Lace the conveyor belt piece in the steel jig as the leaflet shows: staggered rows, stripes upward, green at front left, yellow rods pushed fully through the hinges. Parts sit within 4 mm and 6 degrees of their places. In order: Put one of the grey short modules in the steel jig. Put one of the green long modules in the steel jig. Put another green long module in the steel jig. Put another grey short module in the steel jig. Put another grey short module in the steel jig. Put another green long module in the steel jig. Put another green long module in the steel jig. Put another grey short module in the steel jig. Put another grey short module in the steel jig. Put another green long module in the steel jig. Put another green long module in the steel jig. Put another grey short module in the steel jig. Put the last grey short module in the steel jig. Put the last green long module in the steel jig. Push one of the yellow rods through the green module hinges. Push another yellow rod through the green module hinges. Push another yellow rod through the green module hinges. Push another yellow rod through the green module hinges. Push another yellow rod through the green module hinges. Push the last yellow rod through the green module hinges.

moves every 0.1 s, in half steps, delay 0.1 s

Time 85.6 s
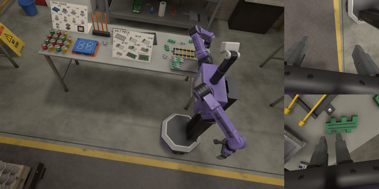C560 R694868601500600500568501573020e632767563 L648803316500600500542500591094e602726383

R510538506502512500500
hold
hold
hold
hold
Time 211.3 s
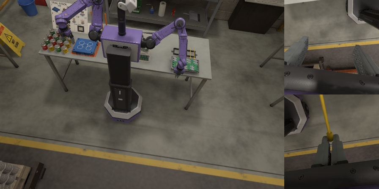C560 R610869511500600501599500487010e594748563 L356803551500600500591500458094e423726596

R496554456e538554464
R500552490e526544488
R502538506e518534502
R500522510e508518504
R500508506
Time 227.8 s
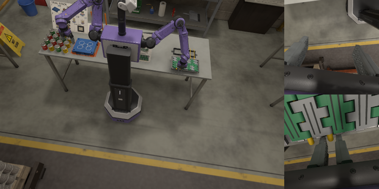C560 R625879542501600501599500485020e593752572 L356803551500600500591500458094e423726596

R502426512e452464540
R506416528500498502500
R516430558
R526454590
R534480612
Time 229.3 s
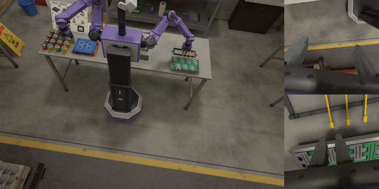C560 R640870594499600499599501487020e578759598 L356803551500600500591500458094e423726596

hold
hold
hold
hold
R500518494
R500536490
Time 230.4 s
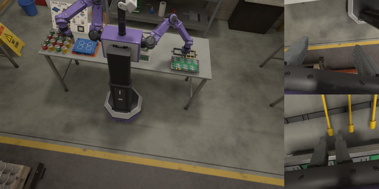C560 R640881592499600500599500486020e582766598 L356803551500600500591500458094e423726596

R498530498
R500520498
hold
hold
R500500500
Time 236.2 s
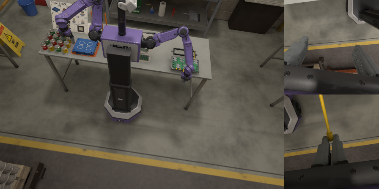C560 R630879506500600499599500487010e603761554 L356803551500600500591500458094e423726596

hold
R502500520
R506500542
R508498562
R510498568
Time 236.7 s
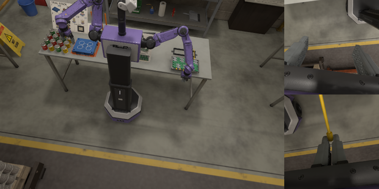C560 R630879510500600499599500487010e602760556 L356803550500600500591500458094e423726596

R508500570e486488542
R508500570e486492542
R508500570e486492540
R508500570e486492536
R510500570e486492534
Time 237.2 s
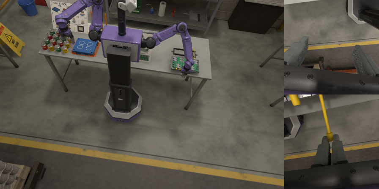C560 R632879525500600499599500487010e600758564 L356803551500600500591500458094e423726596

R508500568e486494534
R508500562e486494530
R506500550e488496524
R506500538e492498518
R504498526e494498514
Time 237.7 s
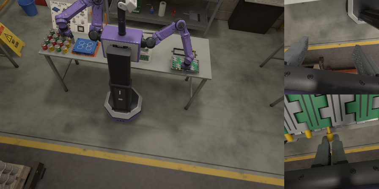C560 R634879538500600499599500487010e597757570 L356803551500600500591500458094e423726596

R502498516e496498508
Re498500504
R500500502
hold
hold
R500500500500500500510
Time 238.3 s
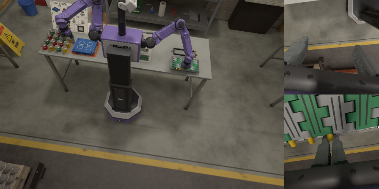C560 R634879540500600499599500487010e596756572 L356803551500600500591500458094e423726596

hold
hold
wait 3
R500478500
R500454502
R504426512
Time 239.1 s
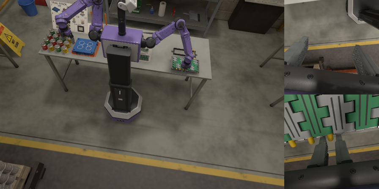C560 R634878540500600499599500487020e595755573 L356803551500600500591500458094e423726596

R508416528
R518430560
R528456590
R538482612
R540494620
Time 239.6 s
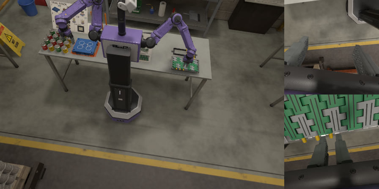C560 R637864551500600499599500487020e586749582 L356803551500600500591500458094e423726596

R542500622
R540500622
R538500622
R536504620e492538538
R534516610e498544534
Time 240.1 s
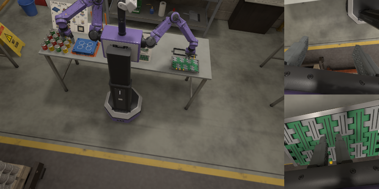C560 R646864577500600499599500487020e583755591 L356803551500600500591500458094e423726596

R532532596e506550528
R522542566e512546518
R512544536e514538508
R504532512e510522502
Re504510500
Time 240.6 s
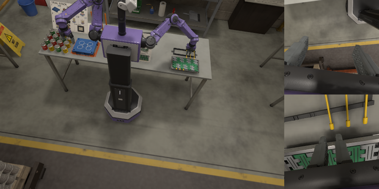C560 R651870593499600499599500487020e585764595 L356803551500600500591500458094e423726596

R500504498502500498500
hold
hold
hold
R500518496
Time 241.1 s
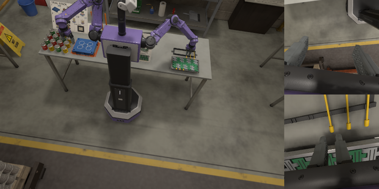C560 R651872593500600500599500487020e585765595 L356803551500600500591500458094e423726596

R500536492
R500550490
R500550490
R500546492
R500538494
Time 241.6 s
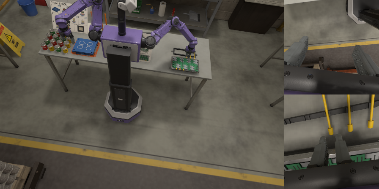C560 R651879591500600499599500487020e588769594 L356803551500600500591500458094e423726596

R500534498
R500528500
R500520500
R500510500
hold
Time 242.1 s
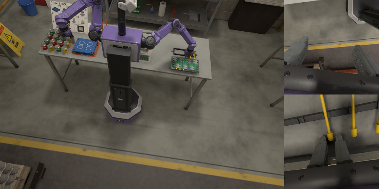C560 R651886591500600500599500487020e590774593 L356803551500600500591500458094e423726596

hold
hold
R500500500500500500480
hold
hold
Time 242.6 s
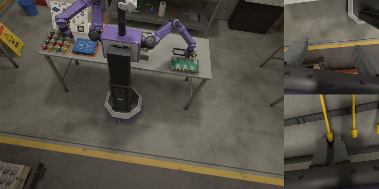C560 R651886591500600500599500487010e590774593 L356803551500600500591500458094e423726596

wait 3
R500498508
R502496516
R502488520
R502480518
R502458512
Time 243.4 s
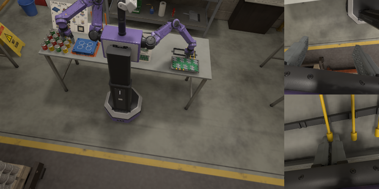C560 R651885593500600500599500487010e589774594 L356803551500600500591500458094e423726596

R500436504
R498418482e480444498
R492416452e480434488
R488434416500500502500e490440476
R484460390e504450464
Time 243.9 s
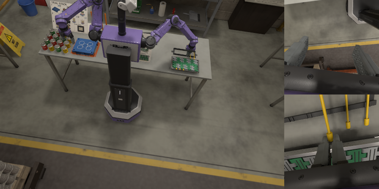C560 R651871590501600500599499487010e586765594 L356803551500600500591500458094e423726596

R482482374e514464458
R482494368e520472454
R480498366e524478452
R480500366e526482448
R478500366e528488446
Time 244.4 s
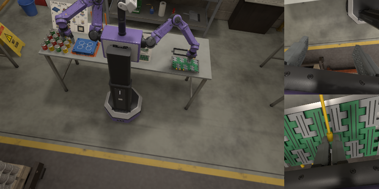C560 R647868563500600500599500487010e589756585 L356802551500600500591500458094e423726596

R480500366e528492444
R480500366e528496442
R480500368e528500440
R480500368500500500500e528506440
R480500368
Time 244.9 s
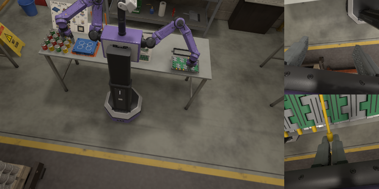C560 R643868532500600500599500487010e596755570 L356803551500600500591500458094e423726596

R480502366
R480506368
R482516372
R482528382
R488544416
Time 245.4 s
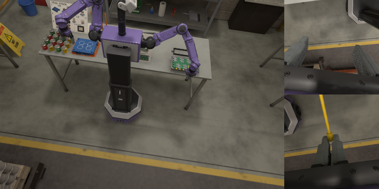C560 R639869507500600501599501487010e601758559 L356803551500600500591500458094e423726596

R494554454
R498550490
R500538506
hold
R500508506
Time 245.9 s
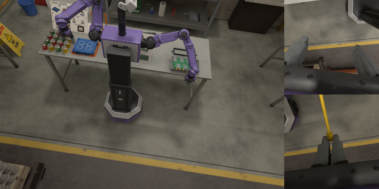C560 R638879500500600500599500487010e605766551 L356803551500600500591500458094e423726596

hold
hold
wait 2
R502500502
R502500506498500500500
R502500510
